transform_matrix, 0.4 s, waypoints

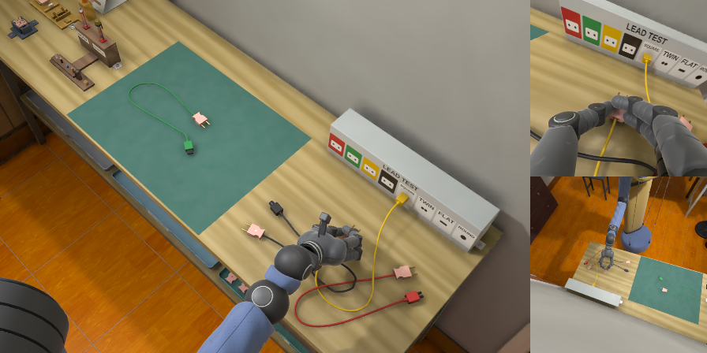R 562 -706 45, 58 -52 -62, -51 -83 21, 4, tips 0 -19 177, 15 -2 169, -15 18 176. Base. Camera -94 -513 1261, 56 0 -83, 0 -100 0
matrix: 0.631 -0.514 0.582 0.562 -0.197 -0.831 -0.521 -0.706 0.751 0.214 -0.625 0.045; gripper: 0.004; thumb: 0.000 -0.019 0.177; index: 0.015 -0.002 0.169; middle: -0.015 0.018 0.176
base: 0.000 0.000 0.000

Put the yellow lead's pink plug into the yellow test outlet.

matrix: 0.639 -0.508 0.577 0.586 -0.194 -0.833 -0.517 -0.700 0.744 0.218 -0.632 0.088; gripper: 0.000; thumb: 0.000 -0.007 0.173; middle: -0.015 -0.002 0.168
